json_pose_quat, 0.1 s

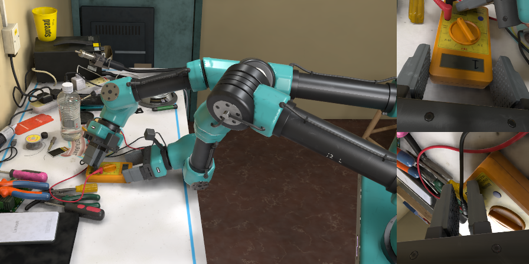R 881 25 799, 23 63 -74, -46 -60 -65, 13. L 782 -7 780, 90 28 -32, 30 -95 0, 69. Camera 305 1140 1636, 21 -84 -51, -96 -27 5
{"right": {"position": [0.881, 0.025, 0.799], "rotation": [0.358, -0.895, 0.266, -0.023], "gripper": 0.013}, "left": {"position": [0.782, -0.007, 0.780], "rotation": [0.089, -0.804, -0.123, -0.575], "gripper": 0.069}}

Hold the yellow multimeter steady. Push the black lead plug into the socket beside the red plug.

{"right": {"position": [0.879, 0.025, 0.801], "rotation": [0.313, -0.901, 0.292, -0.070]}, "left": {"rotation": [0.089, -0.804, -0.124, -0.574], "gripper": 0.056}}
